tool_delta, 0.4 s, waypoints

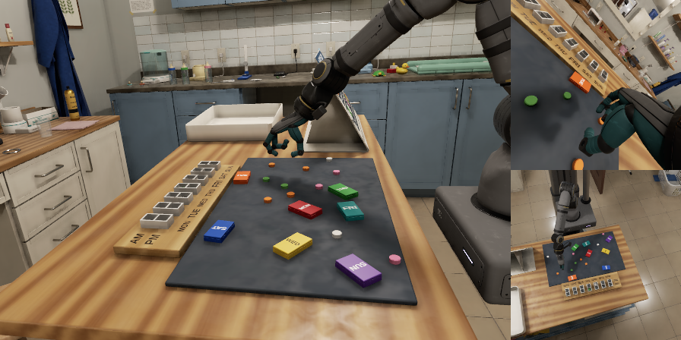R 54 282 854, -1 100 0, -94 -1 34, 20, tips 14 17 91, 14 62 92, 6 37 62. Base. Camera 332, -2 34 94, 100 6 0

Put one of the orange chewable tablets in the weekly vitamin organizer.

R469455524501500500501t500500500i500500500m500500500 B500500500
